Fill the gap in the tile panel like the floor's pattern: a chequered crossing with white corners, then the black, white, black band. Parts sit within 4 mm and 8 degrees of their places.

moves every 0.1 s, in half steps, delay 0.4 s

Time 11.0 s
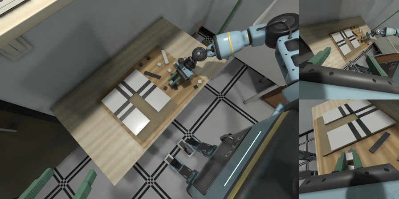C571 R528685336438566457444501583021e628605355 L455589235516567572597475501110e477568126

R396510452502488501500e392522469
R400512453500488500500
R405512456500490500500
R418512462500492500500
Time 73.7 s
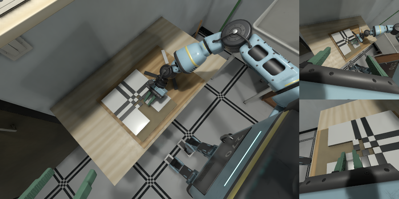C571 R495691306448565444427501569021e581604346 L455589235517567572597475501110e477568126

R498510506
R494504508
R487502513
R485500516
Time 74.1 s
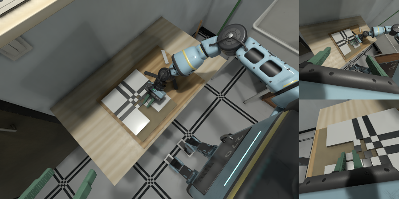C571 R494694306449565444427501568021e580607345 L455589235517567572597475501110e477568126

R482500516
R482500516e486502492
R487500513e488500493
R493500509e494500495
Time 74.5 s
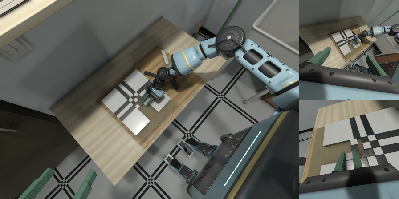C571 R492695308449565444427501568021e579608345 L455589235516567572597475501110e477568126

R495500504
R497500500500500500510
R500500500500500500506
hold
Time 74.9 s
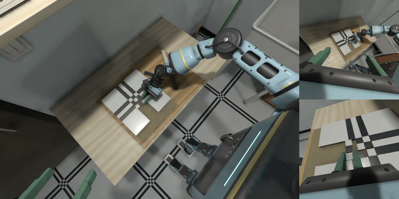C571 R489695311449565444427501568021e577609343 L455589235517567572597475501110e477568126

hold
R500498500
R500488500
R500476497
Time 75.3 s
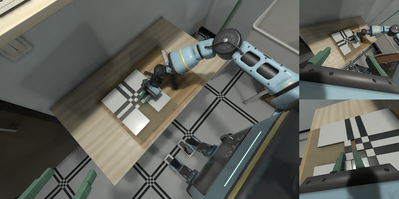C571 R489695311449565444427501568027e576609343 L455589235517567572597475501110e477568126

R502478484
R503488467
R503496447
R503500434
R500512442
